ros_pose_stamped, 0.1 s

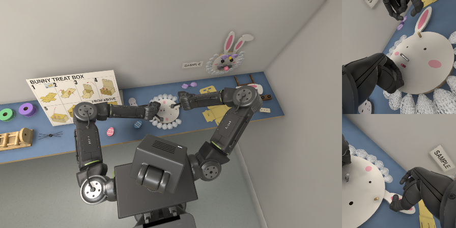R 495 -232 68, 1 -4 -100, 100 -10 1, 20, tips 14 17 90, 14 61 92, 5 36 62, -9 34 55, -18 33 50. L 475 -81 16, 0 0 -100, -85 52 0, 0, tips 14 -35 90, 16 -42 91, 5 -38 52, -8 -36 47, -19 -35 43. Base. Camera 21 -7 1019, 38 -14 -91, -21 -98 7
right_pose: {position: {x: 0.4952, y: -0.2315, z: 0.0677}, orientation: {x: 0.740, y: 0.672, z: -0.008, w: 0.017}}
right_gripper: {position: 0.0197}
right_thumb: {thumb_x: 0.0142, thumb_y: 0.0166, thumb_z: 0.0904}
right_index: {index_x: 0.0137, index_y: 0.0614, index_z: 0.0916}
right_middle: {middle_x: 0.0052, middle_y: 0.0364, middle_z: 0.0620}
right_ring: {ring_x: -0.0087, ring_y: 0.0338, ring_z: 0.0552}
right_little: {little_x: -0.0181, little_y: 0.0328, little_z: 0.0498}
left_pose: {position: {x: 0.4746, y: -0.0814, z: 0.0158}, orientation: {x: 0.489, y: -0.873, z: 0.001, w: 0.000}}
left_gripper: {position: 0.0000}
left_thumb: {thumb_x: 0.0141, thumb_y: -0.0349, thumb_z: 0.0899}
left_index: {index_x: 0.0162, index_y: -0.0420, index_z: 0.0908}
left_middle: {middle_x: 0.0053, middle_y: -0.0383, middle_z: 0.0523}
left_ring: {ring_x: -0.0082, ring_y: -0.0363, ring_z: 0.0468}
left_little: {little_x: -0.0186, little_y: -0.0353, little_z: 0.0426}
base: {forward: 0.0000, left: 0.0000, turn_left: 0.000}

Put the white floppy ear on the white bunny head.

right_pose: {position: {x: 0.4951, y: -0.2315, z: 0.0792}, orientation: {x: 0.740, y: 0.672, z: -0.009, w: 0.016}}
right_gripper: {position: 0.0193}
right_index: {index_x: 0.0139, index_y: 0.0611, index_z: 0.0911}
right_middle: {middle_x: 0.0052, middle_y: 0.0364, middle_z: 0.0621}
right_ring: {ring_x: -0.0087, ring_y: 0.0337, ring_z: 0.0550}
right_little: {little_x: -0.0179, little_y: 0.0329, little_z: 0.0499}
left_pose: {position: {x: 0.4748, y: -0.0812, z: 0.0148}, orientation: {x: 0.489, y: -0.873, z: 0.000, w: 0.000}}
left_thumb: {thumb_x: 0.0156, thumb_y: -0.0434, thumb_z: 0.0839}
left_index: {index_x: 0.0182, index_y: -0.0340, index_z: 0.0848}
left_middle: {middle_x: 0.0053, middle_y: -0.0382, middle_z: 0.0512}
left_ring: {ring_x: -0.0087, ring_y: -0.0372, ring_z: 0.0448}
left_little: {little_x: -0.0184, little_y: -0.0357, little_z: 0.0416}
base: {forward: -0.0001, left: 0.0000, turn_left: 0.000}
